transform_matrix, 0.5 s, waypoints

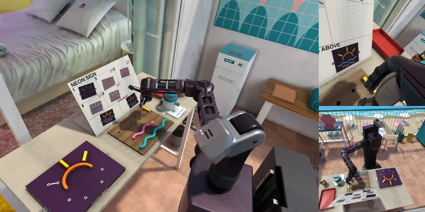R 470 -510 92, 18 11 -98, 9 -99 -10, 20, tips 12 11 105, 18 41 103, 3 45 105, -7 27 56, -16 28 52. Base. Camera 139 314 812, 21 -74 -64, -94 -33 8
matrix: 0.980 0.090 0.177 0.470 0.071 -0.991 0.114 -0.510 0.186 -0.099 -0.978 0.092; gripper: 0.020; thumb: 0.012 0.011 0.105; index: 0.018 0.041 0.103; middle: 0.003 0.045 0.105; ring: -0.007 0.027 0.056; little: -0.016 0.028 0.052
base: 0.000 0.000 0.000

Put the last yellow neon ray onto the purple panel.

matrix: 0.959 -0.126 0.255 0.453 -0.154 -0.984 0.091 -0.563 0.239 -0.126 -0.963 0.056; gripper: 0.019; thumb: 0.011 0.012 0.105; ring: -0.008 0.027 0.057
